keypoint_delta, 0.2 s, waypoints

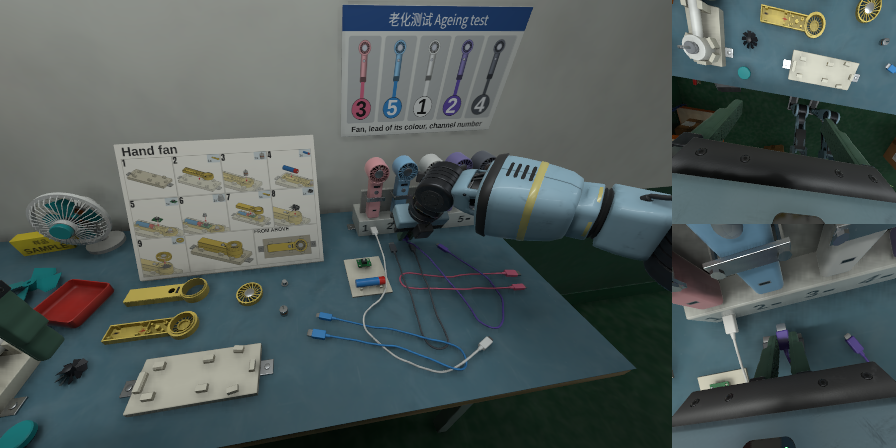R 178 416 486, -6 91 41, 99 0 14, 15. L -321 220 103, 0 100 0, 99 0 10, 110. Base. Camera 455, 0 61 79, 100 0 0

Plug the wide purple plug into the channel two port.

R499505511507499501493499499 L500500500 B500500500
